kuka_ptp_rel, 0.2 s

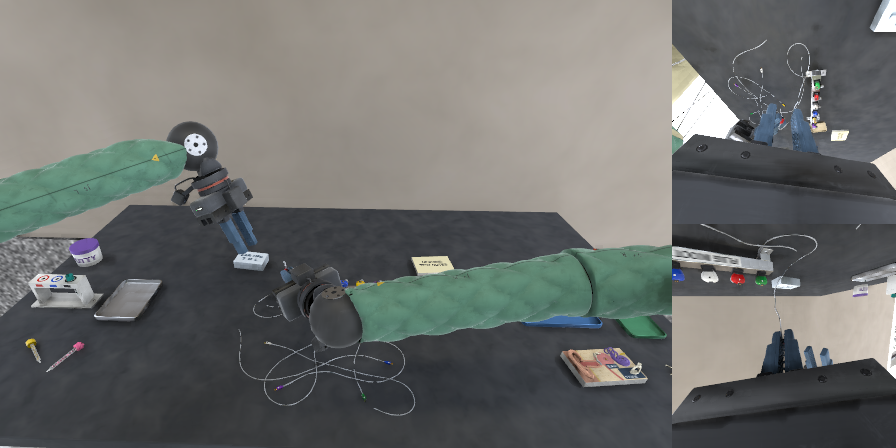R joints 85 21 -103 121 1 -61 84, 682 214 139, 73 61 -29, -67 73 -14, 4. L joints 78 64 -71 110 -72 85 -57, 701 307 190, -9 -41 -91, 97 -23 0, 22. Torso joints 656. Camera 152 21 589, 84 16 -51, 18 -98 0

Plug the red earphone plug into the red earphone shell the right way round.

R: PTP_REL {A1 0.04, A2 -0.24, A3 0.56, A4 -0.53, A5 2.80, A6 -2.23, A7 0.24}
R: GRIP(0.1)
L: PTP_REL {A1 0.23, A2 0.02, A3 0.22, A4 -0.82, A5 0.30, A6 0.59, A7 -0.65}
